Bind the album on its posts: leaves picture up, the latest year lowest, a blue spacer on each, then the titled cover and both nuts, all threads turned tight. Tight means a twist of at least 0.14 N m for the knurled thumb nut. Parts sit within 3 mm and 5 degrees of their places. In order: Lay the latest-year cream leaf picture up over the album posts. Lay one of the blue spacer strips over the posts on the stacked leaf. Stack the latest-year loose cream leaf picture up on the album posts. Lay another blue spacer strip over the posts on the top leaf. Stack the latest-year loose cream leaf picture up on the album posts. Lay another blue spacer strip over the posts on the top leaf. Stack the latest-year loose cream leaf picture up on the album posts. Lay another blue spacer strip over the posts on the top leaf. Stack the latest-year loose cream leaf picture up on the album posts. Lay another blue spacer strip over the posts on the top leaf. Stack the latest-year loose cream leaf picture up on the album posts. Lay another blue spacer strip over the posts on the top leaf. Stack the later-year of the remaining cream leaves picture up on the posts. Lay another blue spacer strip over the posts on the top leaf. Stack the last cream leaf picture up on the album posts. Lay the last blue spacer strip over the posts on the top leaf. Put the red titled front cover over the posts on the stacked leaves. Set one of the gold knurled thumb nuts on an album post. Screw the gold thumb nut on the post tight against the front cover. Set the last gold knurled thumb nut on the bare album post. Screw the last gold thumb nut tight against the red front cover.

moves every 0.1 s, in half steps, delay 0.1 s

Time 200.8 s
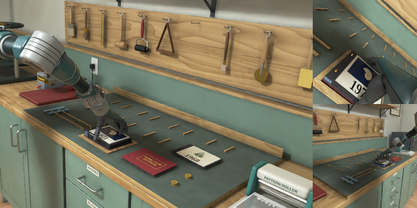C518 R462638571496600504563499577096t514478619i524627613m503622623r485627613l472577609e424541488

Rt500502501m500503499
Rt500501500m500502499l501498500
Rl500498501
Rm500501500
Rt500502501l499499500
Rl499500500
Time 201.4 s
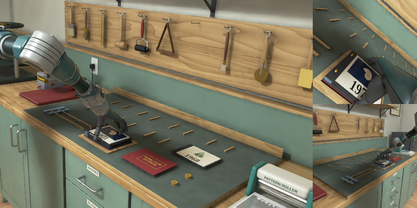C518 R462638572496600504563499578096t514480620i524627613m503626622r485627613l472576610e424541488

Rl499502499
Rt501502501m500500499l500501499
Rt501503501m501501499
R498498501t500503501l501500500
R500498500t500503501
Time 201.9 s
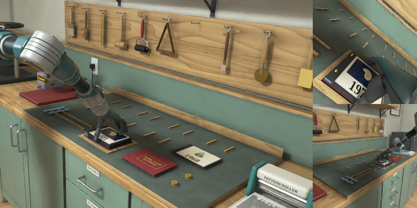C518 R462638572496600504563499577096t515484621i524627613m504626621r485627613l472576609e424541489

Rt500503501
hold
hold
R496480501t500497499
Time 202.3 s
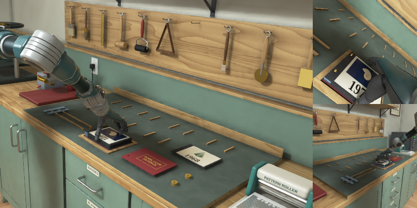C518 R462638571496600504563499577096t515487622i524627613m504627621r485627613l472577609e424541489

R492460502
R475448515
R455450538
R426468569
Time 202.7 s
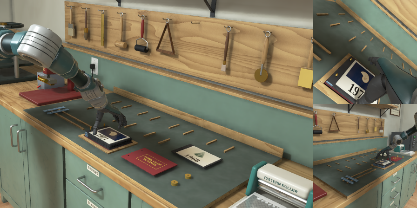C518 R459630573496600504563499577096t515484621i524627613m504627621r485627613l472577609e422537488

R405488590499500498500
R394498601
R393498604499500496500
R390500602
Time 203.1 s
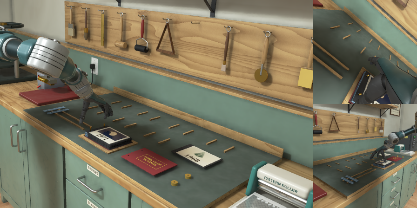C518 R441628591497600504563499577096t515484621i524627613m504627621r485627613l472577609e427545492

R390500601498502499500
R390502601498502499500
R390502601
R390502601499500498500e535500708
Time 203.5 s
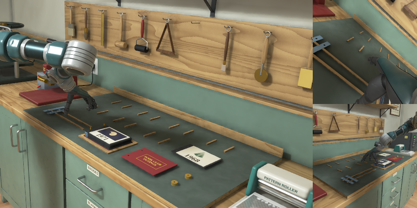C518 R417628615499600503564499577096t515484621i524627613m504627621r485627613l472577609e446550530

R391502600499500498500
R393500598499500496500
R396502593
R411510575e454510642
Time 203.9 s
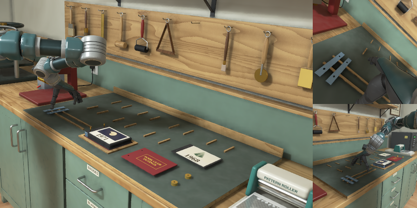C518 R395628635501600502564498577096t515484621i524627613m504627621r485627613l472577609e444551572

R433518557499500498500
R461524532
R481526514
R495518504
